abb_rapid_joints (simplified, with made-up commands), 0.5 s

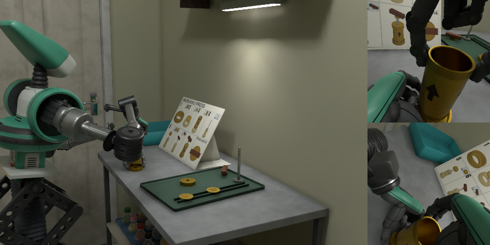R joints 67 60 -56 134 -114 73 -151, 415 -97 971, 0 0 -100, 76 65 0, 45, tips 15 17 124, 24 77 125, 7 77 125, -10 43 56, -22 42 51. L joints 26 26 -46 118 34 -52 60, 416 -94 866, -15 -71 -68, -98 21 0, 39, tips 15 -9 125, 15 -82 125, 6 -45 63, -10 -43 56, -22 -42 51. Torso joints 237. Base. Camera -367 -1594 1424, 56 80 -21, 82 -57 0
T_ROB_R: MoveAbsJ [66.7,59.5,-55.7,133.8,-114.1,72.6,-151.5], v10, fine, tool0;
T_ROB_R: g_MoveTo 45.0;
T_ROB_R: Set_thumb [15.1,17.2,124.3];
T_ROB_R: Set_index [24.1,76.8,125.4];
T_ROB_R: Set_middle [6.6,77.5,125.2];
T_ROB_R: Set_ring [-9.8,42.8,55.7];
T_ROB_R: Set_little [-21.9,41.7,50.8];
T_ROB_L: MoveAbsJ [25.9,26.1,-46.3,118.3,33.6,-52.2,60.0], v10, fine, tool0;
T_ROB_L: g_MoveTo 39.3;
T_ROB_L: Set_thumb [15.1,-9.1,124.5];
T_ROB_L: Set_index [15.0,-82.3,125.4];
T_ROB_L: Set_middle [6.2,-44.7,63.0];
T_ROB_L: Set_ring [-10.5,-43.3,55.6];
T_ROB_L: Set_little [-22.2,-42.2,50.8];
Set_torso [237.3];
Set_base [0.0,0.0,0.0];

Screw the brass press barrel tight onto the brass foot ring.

T_ROB_R: MoveAbsJ [65.1,60.6,-56.3,134.3,-115.4,71.0,-151.6], v30, fine, tool0;
T_ROB_R: g_MoveTo 30.4;
T_ROB_R: Set_thumb [17.6,45.9,116.5];
T_ROB_R: Set_index [22.5,62.6,122.8];
T_ROB_R: Set_middle [6.3,64.0,121.2];
T_ROB_R: Set_ring [-9.9,43.0,55.4];
T_ROB_R: Set_little [-21.3,41.0,51.6];
T_ROB_L: MoveAbsJ [25.8,26.1,-46.3,118.3,33.6,-52.1,60.0], v10, fine, tool0;
T_ROB_L: g_MoveTo 24.1;
T_ROB_L: Set_thumb [16.3,-33.5,121.3];
T_ROB_L: Set_index [17.0,-59.5,121.8];
T_ROB_L: Set_middle [6.2,-44.2,63.2];
T_ROB_L: Set_ring [-10.7,-43.7,55.4];
T_ROB_L: Set_little [-21.8,-42.1,50.8];
